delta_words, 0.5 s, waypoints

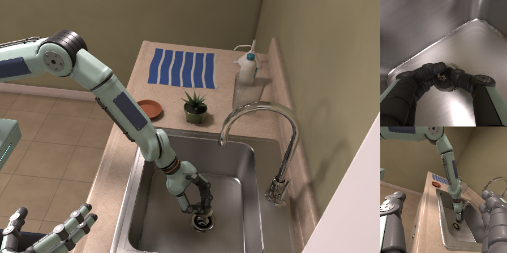R -245 680 456, 27 7 96, 90 -37 -23, 152, tips 0 -92 177, 15 90 178, -15 90 178. L 120 965 716, 60 79 -16, -49 19 -85, 3, tips 0 13 175, 15 -4 173, -15 -21 179. Camera 1055, 5 66 75, 100 -8 0

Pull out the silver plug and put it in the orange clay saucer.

R right 0 tipaway 0 L left 10 up 33 away 2 tipaway 0 close 3t500497499i500493503m500514495
